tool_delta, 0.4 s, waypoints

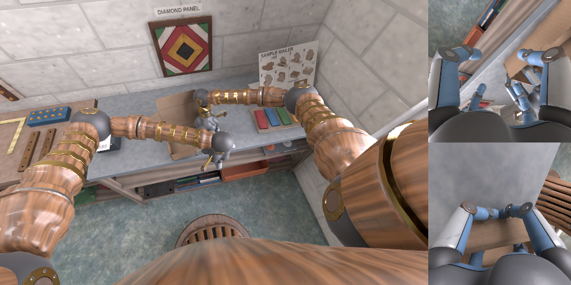R -25 859 527, 11 97 -20, -42 -14 -90, 11, tips 0 -14 170, 11 -3 169, -3 17 171, -15 3 168. L 3 782 407, -9 93 37, -98 -1 -21, 110, tips 0 65 179, 64 0 178, 0 -65 179, -65 0 179. Base. Camera 1692, 0 86 50, 100 0 0

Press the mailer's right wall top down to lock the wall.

R500500503499501500489t500508495i482511486m510481485r515488491 L499501519499500498500t500500500i500500500m501500500r500500500 B500500500
